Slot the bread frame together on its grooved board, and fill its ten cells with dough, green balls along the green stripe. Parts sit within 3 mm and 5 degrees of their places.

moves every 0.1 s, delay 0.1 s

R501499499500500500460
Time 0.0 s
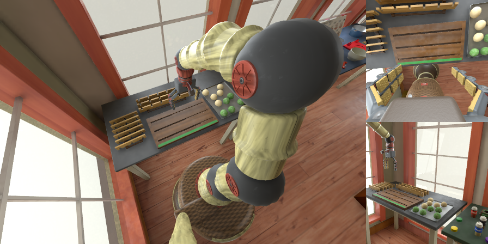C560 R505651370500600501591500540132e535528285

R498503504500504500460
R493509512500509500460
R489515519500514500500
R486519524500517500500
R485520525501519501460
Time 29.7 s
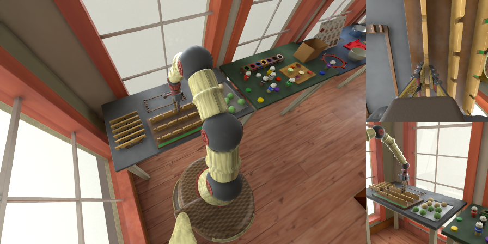C560 R493713403505599490544489411010e514568341

R503503496508500504500
R503502496507500504500
hold
hold
hold
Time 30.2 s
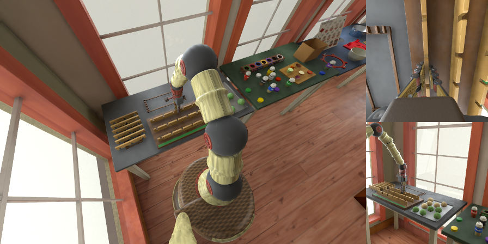C560 R493715403500600501544501410010e516566338

R501499499500500500513
hold
hold
hold
R501498499
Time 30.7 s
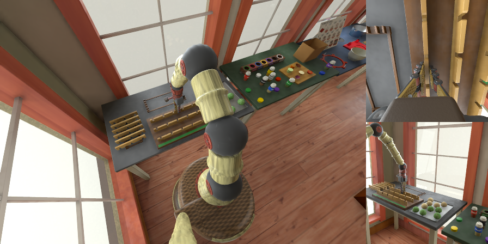C560 R493715402500600501544501410017e516566338

hold
hold
hold
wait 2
R501484500
R499470498
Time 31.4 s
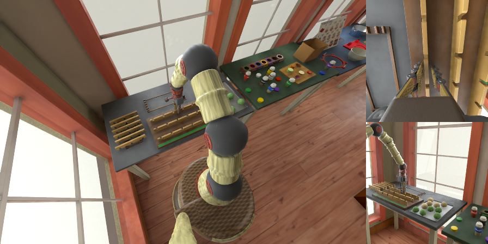C560 R493715402500600501544501410023e516565337

R489459493
R478464484
R463476477
R455491471
R450500468499499500500
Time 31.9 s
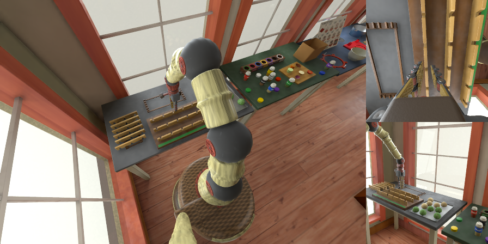C560 R482700396500600501544501410023e511556327

R449500468
R450500467
R451499467
R451500468500499501500
R450500468
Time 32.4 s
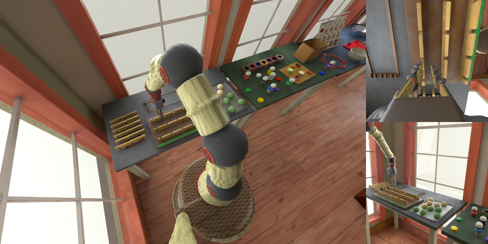C560 R458701380501600501545501411023e500556319

R450500468
R450499468
R450499469499499501500
R450500469
R450500468
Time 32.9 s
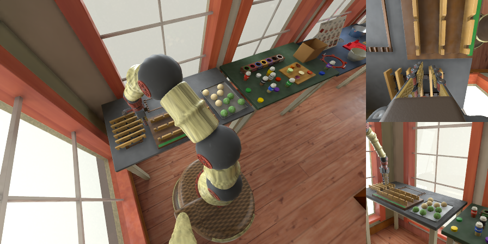C560 R432701364501600501546500411023e487559312

R450499468
R451499469500499501500
R453499470
R463499475
R474499482
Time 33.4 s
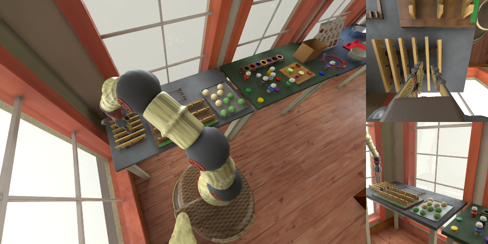C560 R408702348501600501547500412023e475564305

R487498492
R496498497
hold
hold
hold
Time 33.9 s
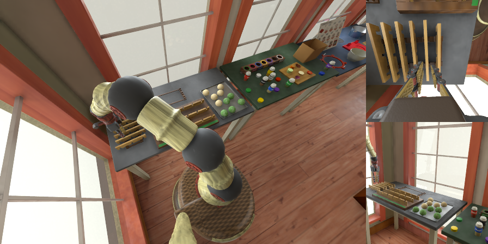C560 R403702345500600501547500412023e473565304

R501510499
R500522499
R501531499
R500530499
R501526499
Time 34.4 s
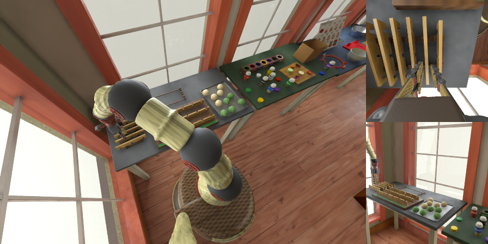C560 R402711345500600500547500412023e469572306

R502520499
R502510500
R502503499
hold
R501498499500500500477
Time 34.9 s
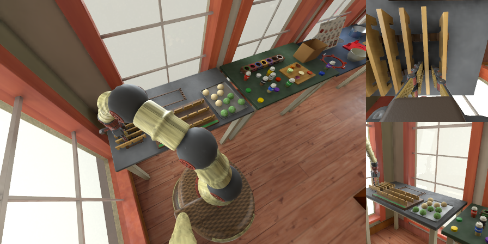C560 R402719345500600500547500412023e467575307

hold
hold
hold
hold
hold
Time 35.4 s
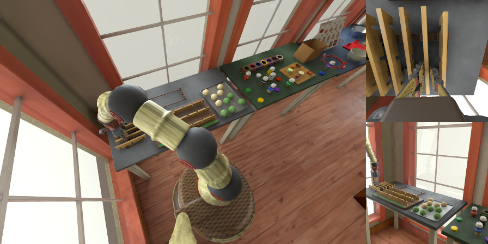C560 R402719345500600500547500412010e467575307

hold
hold
hold
hold
hold
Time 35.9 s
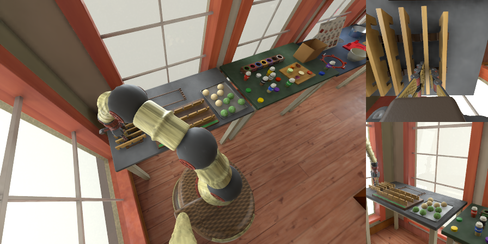C560 R402719345500600500547500412010e467575307

hold
R501484500
R502469500
R507453502500498501500
R516450504500495500500
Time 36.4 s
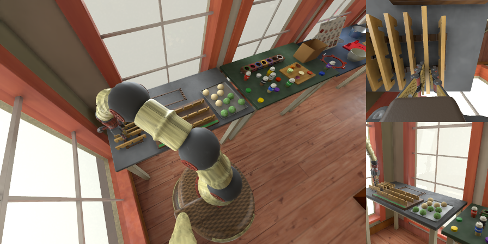C560 R404710345500600500548501412009e472569305

R531460510500491500500
R545477515500487499500
R554492518499485499500
R555497519500484499500
R556499519500484499500
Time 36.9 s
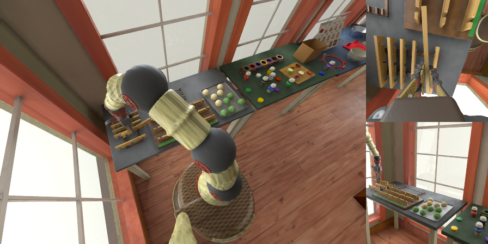C560 R423699353499600500565501424009e485557307

R557499518500484499500
R557498518500484499500
R557498518501484500500
R556499519501484499500
R556500519500484499500
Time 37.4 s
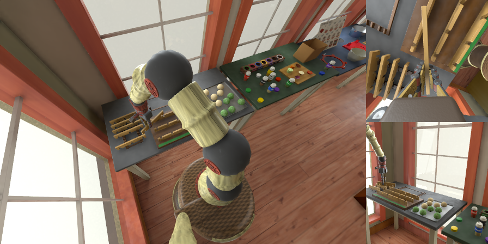C560 R451699362499600500584501445009e499552311

R556499519500483499500
R557500518500483499500
R556499519501484499500
R556499518501484499500
R556498519501484500500
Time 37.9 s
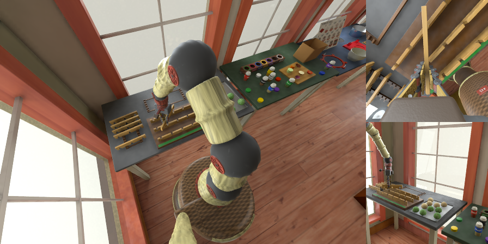C560 R478700372499600500596501471009e512549315

R556499519500484500500
R556499519500484499500
R556500519501484499500
R556500519501484499500
R556499519501484499500
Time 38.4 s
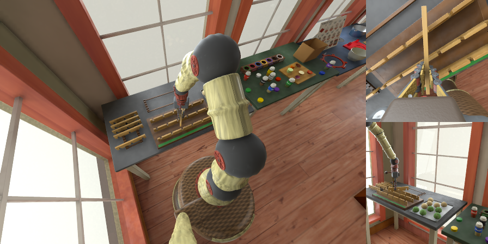C560 R505701382499600500600501499009e525549320

R556499519500484499500
R556499519500484499500
R556499519501484499500
R555499520501484499500
R554499519501484499500
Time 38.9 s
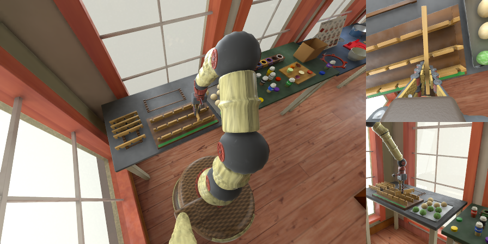C560 R533701391499600500596501526009e538551325

R551499519501485499500
R542500514501488499500
R530499510500491499500
R516499505500495499500
hold
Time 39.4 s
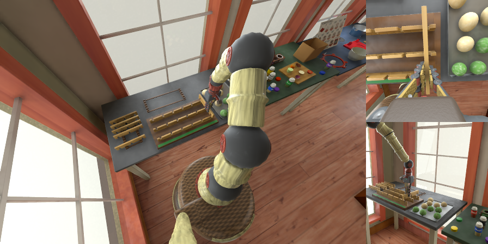C560 R551702398499600500590501544009e546554329

hold
hold
hold
hold
hold
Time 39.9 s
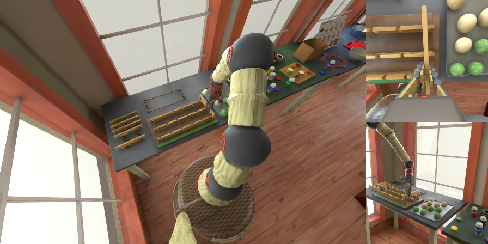C560 R551702399500600500590500544009e546554329

R498498499
hold
hold
hold
R501504498
R502511499
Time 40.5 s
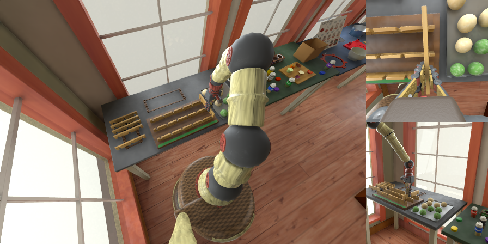C560 R551702399500600500590500544009e546554329

R501516499
R500516499
R500515498
R500513499
R500512499
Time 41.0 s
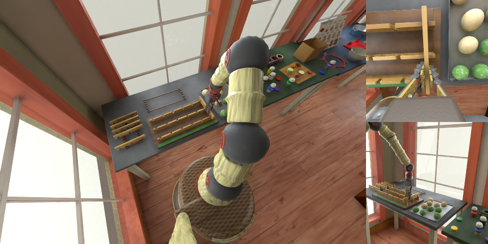C560 R551710398500600500590500544009e547559334

R499511499
R499510499
R499507498
R500503498
hold
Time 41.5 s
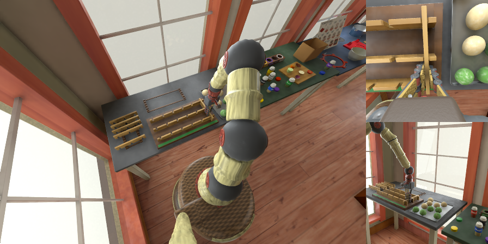C560 R551715399499600501590500544009e547562336

hold
R500500499500500499513
hold
hold
hold
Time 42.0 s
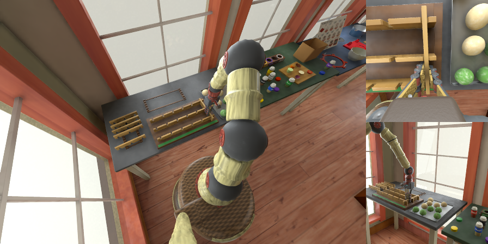C560 R551715399500600501590499544009e547562337

hold
R499498499
hold
hold
R500498498
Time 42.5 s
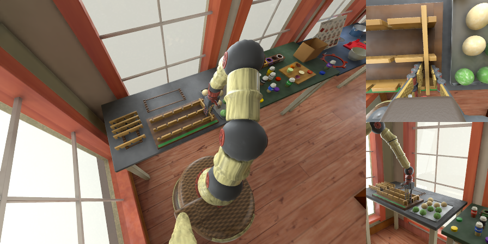C560 R551716399500600501590499544022e547562337

hold
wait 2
R499483499
R497468498
R487459494500503500500
R473464486500508500500
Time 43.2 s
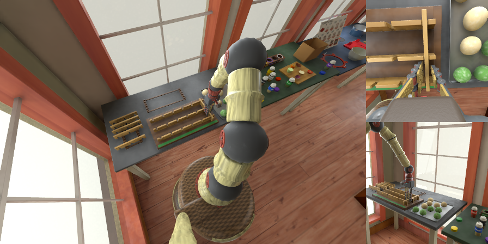C560 R551708398500600501590499544022e545556331

R457477481500513500500
R448490478500515500500
R443499475499516500500
R443500475499517501500
R443499474500518501500
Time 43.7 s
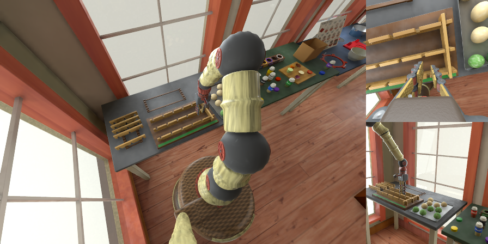C560 R528701389501600501597499522022e534550322

R444500474500517501500
R443499474500517501500
R443500475500517501500
R443500475500517501500
R444500475499517501500
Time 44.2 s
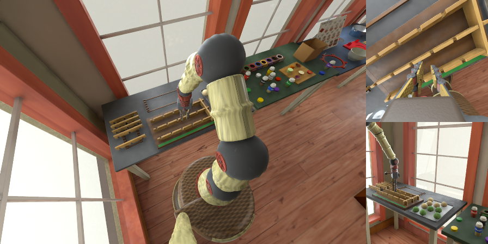C560 R500701376501600501600499493022e521548316

R443500475499517501500
R443499475500517501500
R444500475500517502500
R444499475500517502500
R444500476500517501500
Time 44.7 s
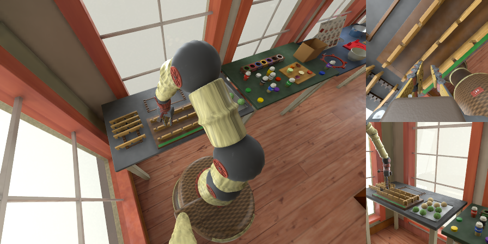C560 R472701364501600501593499464022e508549311

R443500476500517501500
R443500476500518501500
R444500475500518502500
R444499475500517502500
R444500475499517501500
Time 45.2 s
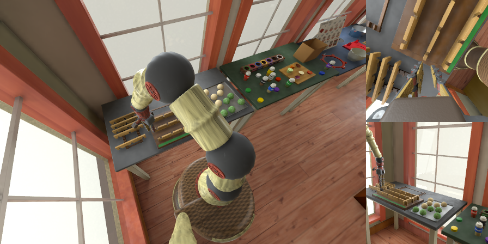C560 R444702351501600501579500438022e494553305

R443499476499517501500
R443500476500517501500
R445500476500517501500
R448499476500516501500
R457499481500513502500
